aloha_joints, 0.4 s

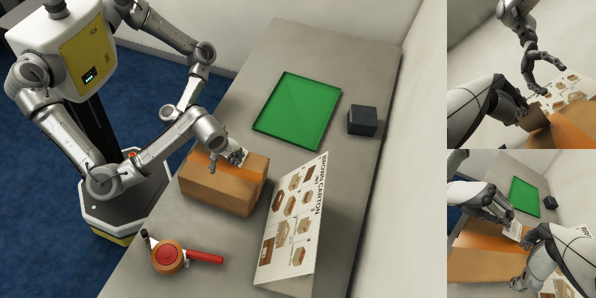R joints 54 29 -33 95 63 -95 -10, 672 -107 1012, -10 -22 -97, 41 88 -24, 69, tips 12 8 134, 24 94 135, 6 94 135, -11 94 131. L joints 47 28 -86 101 -49 -86 104, 627 -6 988, 85 -4 -52, -52 3 -85, 0, tips 18 -48 132, 25 -57 136, 8 -61 133, -11 -51 129. Torso joints 782. Base. Camera 959 -707 1992, -25 54 -80, 91 41 -1
[0.813, 0.485, -1.499, 1.769, -0.855, -1.509, 1.814, 0.00, 0.018, -0.048, 0.132, 0.025, -0.057, 0.136, 0.008, -0.061, 0.133, -0.011, -0.051, 0.129, 0.938, 0.507, -0.575, 1.658, 1.106, -1.662, -0.170, 0.67, 0.012, 0.008, 0.134, 0.024, 0.094, 0.135, 0.006, 0.094, 0.135, -0.011, 0.094, 0.131, 0.782, 0.000, 0.000, 0.000]

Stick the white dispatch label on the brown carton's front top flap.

[0.772, 0.478, -1.499, 1.808, -0.759, -1.506, 1.774, 0.00, 0.015, -0.078, 0.116, 0.019, -0.034, 0.123, 0.006, -0.048, 0.125, -0.011, -0.051, 0.129, 0.937, 0.406, -0.656, 1.578, 1.020, -1.583, -0.158, 0.67, 0.011, 0.008, 0.134, 0.024, 0.094, 0.135, 0.006, 0.094, 0.135, -0.011, 0.094, 0.131, 0.782, 0.000, 0.000, 0.000]
